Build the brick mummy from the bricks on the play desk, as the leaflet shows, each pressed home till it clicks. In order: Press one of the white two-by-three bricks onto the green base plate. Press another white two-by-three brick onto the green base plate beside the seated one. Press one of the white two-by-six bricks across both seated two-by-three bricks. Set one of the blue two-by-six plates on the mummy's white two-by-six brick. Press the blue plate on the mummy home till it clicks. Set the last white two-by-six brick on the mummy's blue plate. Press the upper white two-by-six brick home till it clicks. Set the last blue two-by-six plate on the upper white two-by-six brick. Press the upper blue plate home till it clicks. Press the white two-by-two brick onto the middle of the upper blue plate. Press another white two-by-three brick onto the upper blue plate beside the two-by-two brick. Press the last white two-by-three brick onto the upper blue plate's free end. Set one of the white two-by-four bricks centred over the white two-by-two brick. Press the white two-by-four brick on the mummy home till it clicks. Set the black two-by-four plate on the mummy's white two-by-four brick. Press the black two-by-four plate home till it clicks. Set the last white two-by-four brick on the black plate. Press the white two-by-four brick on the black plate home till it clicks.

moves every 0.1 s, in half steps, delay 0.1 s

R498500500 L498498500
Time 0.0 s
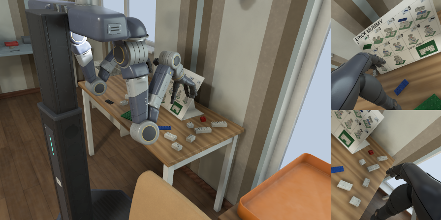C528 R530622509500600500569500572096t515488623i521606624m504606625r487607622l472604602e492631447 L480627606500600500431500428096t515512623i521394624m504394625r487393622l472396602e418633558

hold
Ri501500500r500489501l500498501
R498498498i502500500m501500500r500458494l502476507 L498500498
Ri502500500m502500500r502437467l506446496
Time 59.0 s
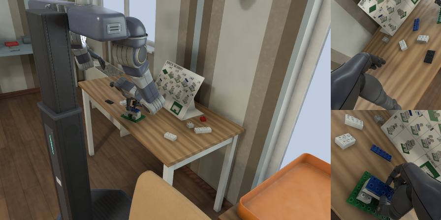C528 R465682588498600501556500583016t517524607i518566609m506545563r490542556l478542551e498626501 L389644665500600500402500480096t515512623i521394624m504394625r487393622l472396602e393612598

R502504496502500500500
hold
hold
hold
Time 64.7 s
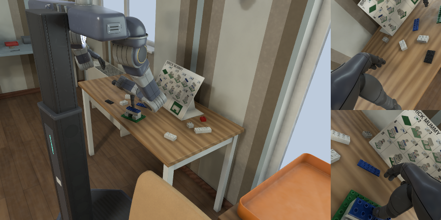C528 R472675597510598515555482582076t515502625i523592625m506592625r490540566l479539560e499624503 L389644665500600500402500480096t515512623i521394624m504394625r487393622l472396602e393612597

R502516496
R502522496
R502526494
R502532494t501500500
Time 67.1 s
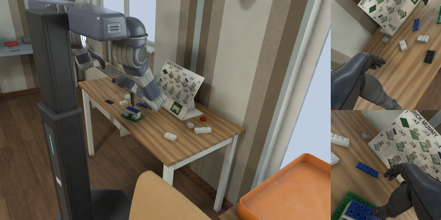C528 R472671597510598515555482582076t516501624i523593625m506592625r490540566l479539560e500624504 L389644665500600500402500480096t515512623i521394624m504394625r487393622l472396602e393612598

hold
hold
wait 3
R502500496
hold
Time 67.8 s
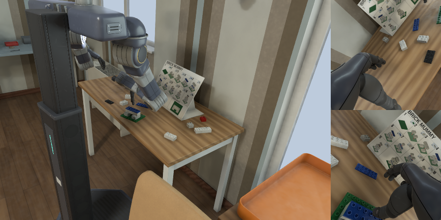C528 R472669597510598515555482582076t515501624i523593625m506592625r490540566l479539560e500623504 L389644665500600500402500480096t515512623i521394624m504394625r487393622l472396602e393612598

hold
hold
R521498487500496500500t500508500i500492500m500492500e517502485
R548498475498492502500t500504500i500498500m500498500
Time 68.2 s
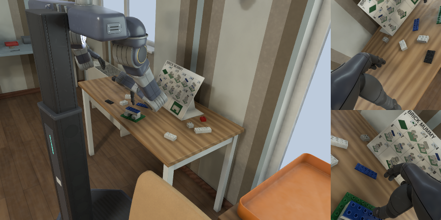C528 R472669597510598515554482582076t515501624i523592625m506592625r490540566l479539560e500624504 L389644665500600500402500480096t515512623i521394624m504394625r487393622l472396602e393612598

R576500463498486502500t500516500i500493500m500493499r500500498l500500498
R597504452496482502500t500504500i500495500m500495500r500499500l500500499e534518406
R607506446496478502500t500503500i500495500r500500501e534512402
R611508447496476504500t500499500i501500500m500499501r500500501l500500501e536500406
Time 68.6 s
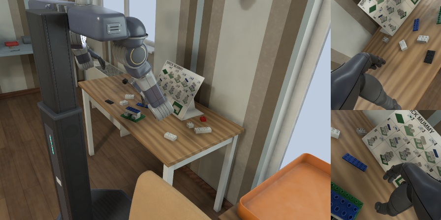C528 R490669589507599514545484588056t515513625i523584625m506584625r490540566l479539559e507627489 L390644665500600500402500480096t515512623i521394624m504394625r487393622l472396602e393612598

R613508447494474504500t500514498i500494500m500494499r500501499l500500499e547484419
R615508447494472502500t500501500i500497500m500498500r500500499l500500501e566464432
R616508445492470502500t500508499i500494500m500494499r500500499l501500500
R614508445492470502500t500494501i500501500m500501501r500500501
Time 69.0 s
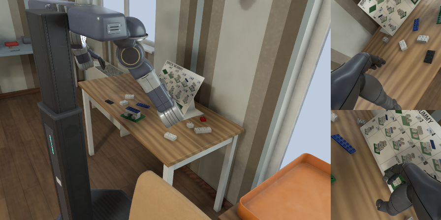C528 R514672578503599511526489596047t515518624i523580625m506580625r490540565l478539559e518624471 L389644665500600500402500480096t515512623i521394624m504394625r487393622l472396602e393612598

R609508447492470502500m500501500
R603508448494472502500
R601506452494474502500
R601506452494474500500
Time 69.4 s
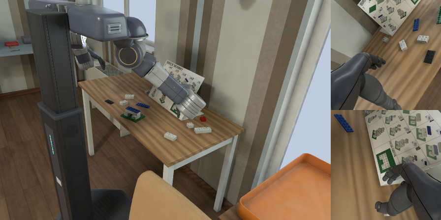C528 R538674567501600506505494600052t515514625i523581625m506580625r490540566l479539559e535607462 L389644665500600500402500480096t515512623i521394624m504394625r487393622l472396602e393612598

R601504452494474500500
R603506452496476502500
R595508454496478502500
R581510459496482500500
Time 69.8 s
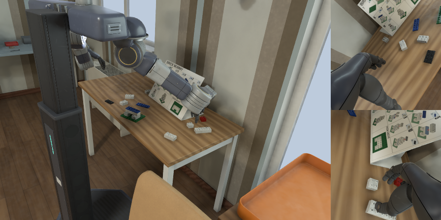C528 R561675556500600502487498599052t515513625i523581625m506581625r490540566l479539559e540600461 L389644665500600500402500480096t515512623i521394624m504394625r487393622l472396602e393612598

R556518471498486498500
R529528486
R508524492500496500500
R502510496
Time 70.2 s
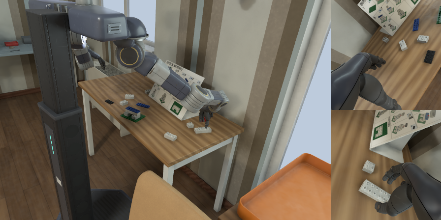C528 R571680551500600500479500598052t515513625i523581625m506581625r490540566l479539559e539602466 L390644665500600500402500480096t515512623i521394624m504394625r487393622l472396602e393612598

hold
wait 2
R498500500t500501499i500499500
R498504502t500505499i500495500m500495500
R498510506t500505500e503494514
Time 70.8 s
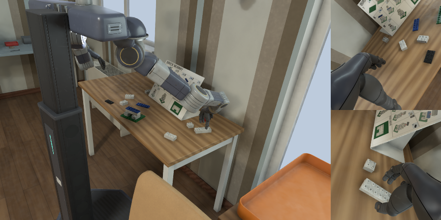C528 R572681551500600500478500598052t515514625i523581625m506581625r490540566l479539559e539603467 L389644665500600500402500480096t515512623i521394624m504394625r487393622l472396602e393612598

R498512508i500495500m500495500e501496516
R498512506500502498500t500507499i500496499r500500499e497504514
R496524502t500501500i500499500r499500500
R498532500r499500500
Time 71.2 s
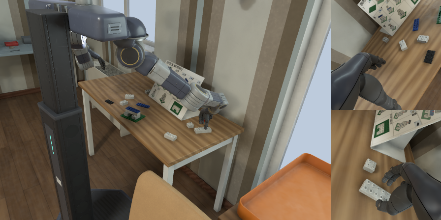C528 R571683553500600500479500598040t515519624i523575625m506575625r490540566l479539559e539603470 L389644665500600500402500480096t515512623i521394624m504394625r487393622l472396602e393612598

R498528498r500500501
R500516498
R500506498
R498502498
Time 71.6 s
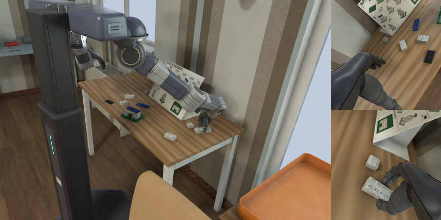C528 R571689553500600500479500598040t515519624i523575625m506575625r490540566l479539559e537605473 L389644665500600500402500480096t515512623i521394624m504394625r487393622l472396602e393612598

hold
Rr500500499
R498498498
hold
Rt500509500i500491500m500492500
Rt500512500i500488500m500489500
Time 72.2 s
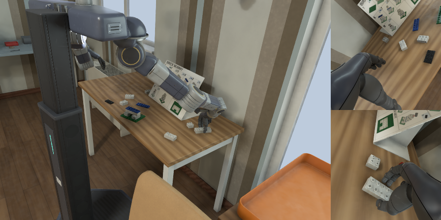C528 R571689553500600500479500598041t515519624i523575625m506575625r490540566l479539559e537606473 L389644665500600500402500480096t515512623i521394624m504394625r487393622l472396602e393612598

Rt500512500i500488500m500488500
Rt500505498i500498499m500499499
Rt501514495i499496497m500497497r500500497l500501498
Rt502523492i498492497m500493496l500500497
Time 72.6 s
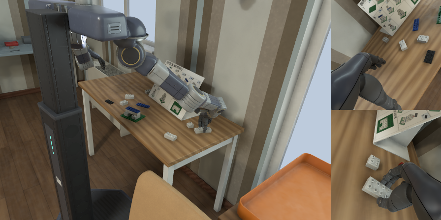C528 R571689553500600500479500598028t515524625i524567626m506567626r490540566l479539559e537606473 L389644665500600500402500480096t515512623i521394624m504394625r487393622l472396602e393612598

Ri498490497r500500497
Ri499488497m499489496r500500497l501500498
Rr500500497l501501498
Rr500500497l501501498
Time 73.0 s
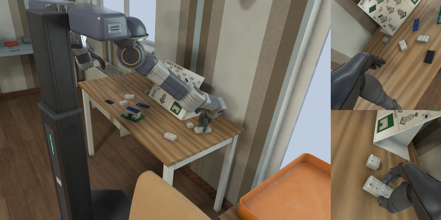C528 R571690553500600500479500598026t515527624i523569625m506569625r490540562l479539556e537606473 L389644665500600500402500480096t515512623i521394624m504394625r487393622l472396602e393612598

Rr500500497l500500498
hold
Rr500501497l500500498
hold
R498496498
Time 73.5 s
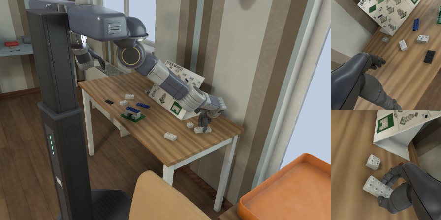C528 R571690553500600500479500598026t515527624i524568625m506568625r490541558l479540553e537606473 L389644665500600500402500480096t515512623i521394624m504394625r487393622l472396602e393612598

Rr499501499l500501499
hold
hold
R498470498r500502499l500501499
R490444501
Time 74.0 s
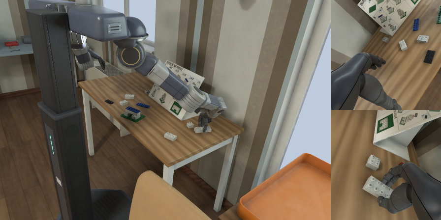C528 R571689553500600500479500598026t515527624i524568625m506568625r490542557l478541551e537605473 L389644665500600500402500480096t515512623i521394624m504394625r487393622l472396602e393612598

R451444513e514480461
R408460526e510484467
R382474535e507488482
R375482539e508488498
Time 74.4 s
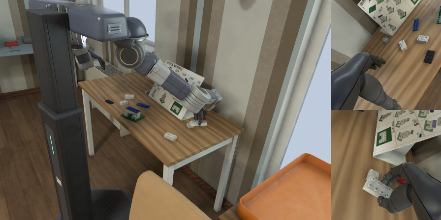C528 R561679556501600500479500598026t515527624i524568625m506568625r490543556l478542551e539602465 L390644665500600500402500480096t515512623i521394624m504394625r487393622l472396602e393612598

R373488538
R375488539
R382488537500510502500
R384490535500522502500
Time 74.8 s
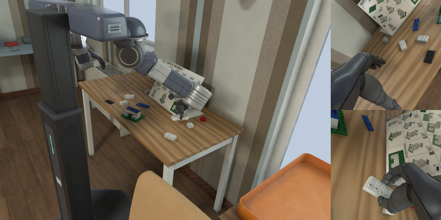C528 R534676565501600500479500598026t515527624i524568625m506568625r490543556l478542551e541599466 L389644665500600500402500480096t515512623i521394624m504394625r487393622l472396602e393612598

R386490533500530502500
R390490533500538500500
R390488535500544500500
R386488537502550500500
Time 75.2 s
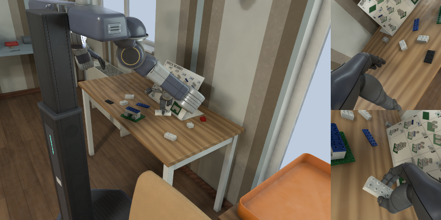C528 R508674573500600499499501600026t515527624i524568625m506568625r490543556l478542551e534609473 L389644665500600500402500480096t515512623i521394624m504394625r487393622l472396602e393612598

R386490537502552498500e411560575
R386492535500548498500e422534589
R392492534500542500500e438508602
R400494530502536500500e444492599
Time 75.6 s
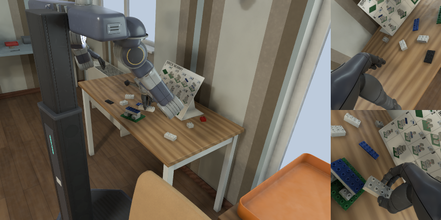C528 R483672581500600499535501594026t515527624i524568625m506568625r490543556l478542551e515622488 L389644665500600500402500480096t515512623i521394624m504394625r487393622l472396602e393612598

R418498525502528498500e449488581
R447512513502516500500
R474520504502508500500
R490512499
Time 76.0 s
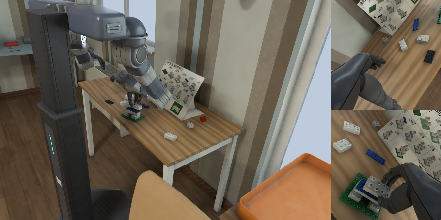C528 R466672587500600500554500584026t515527624i524568625m506568625r490543556l478542551e505621505 L389644665500600500402500480096t515512623i521394624m504394625r487393622l472396602e393612598

hold
hold
R500500498
R498500500
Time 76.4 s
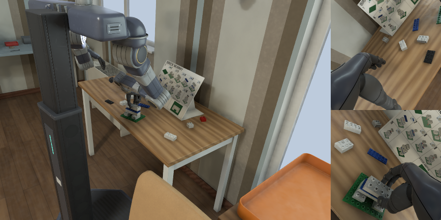C528 R465674587500600500555500584026t515527624i524568625m506568625r490543556l478542551e503621506 L390644665500600500402500480096t515512623i521394624m504394625r487393622l472396602e393612597

R496502502502502500500
R494504502
R496508500
R500508498
